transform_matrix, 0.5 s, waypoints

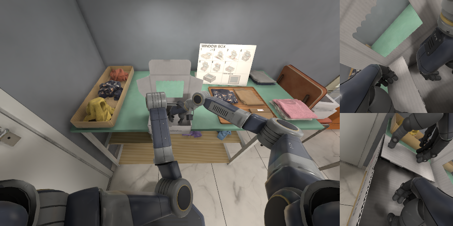R 544 -37 16, 0 0 -100, 34 94 0, 28, tips 15 26 124, 21 68 125, 4 70 125, -13 72 121, -27 73 110. L 528 73 97, 0 14 -99, -100 -10 -2, 74, tips 16 -2 124, 21 -90 125, 4 -91 125, -13 -91 122, -28 -92 108. Base. Head 0 49. Camera 110 -1 585, 66 0 -75, 0 -100 0
right matrix: -0.941 0.339 -0.002 0.544 0.339 0.941 -0.001 -0.037 0.002 -0.002 -1.000 0.016; gripper: 0.028; thumb: 0.015 0.026 0.124; index: 0.021 0.068 0.125; middle: 0.004 0.070 0.125; ring: -0.013 0.072 0.121; little: -0.027 0.073 0.110
left matrix: 0.097 -0.995 0.003 0.528 -0.985 -0.096 0.142 0.073 -0.141 -0.017 -0.990 0.097; gripper: 0.074; thumb: 0.016 -0.002 0.124; index: 0.021 -0.090 0.125; middle: 0.004 -0.091 0.125; ring: -0.013 -0.091 0.122; little: -0.028 -0.092 0.108
base: 0.000 0.000 0.000
head: 0.001 0.849

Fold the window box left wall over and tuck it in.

right matrix: -0.942 0.337 0.003 0.543 0.337 0.942 0.001 -0.036 -0.003 0.002 -1.000 0.010; gripper: 0.030; thumb: 0.015 0.026 0.123; index: 0.021 0.069 0.125; ring: -0.013 0.072 0.122
left matrix: 0.031 -0.999 -0.006 0.532 -0.988 -0.032 0.149 0.075 -0.149 0.002 -0.989 0.098; gripper: 0.048; thumb: 0.015 -0.015 0.124; index: 0.021 -0.077 0.125; middle: 0.004 -0.078 0.125; ring: -0.013 -0.078 0.122; little: -0.028 -0.079 0.109
base: 0.001 0.000 0.000
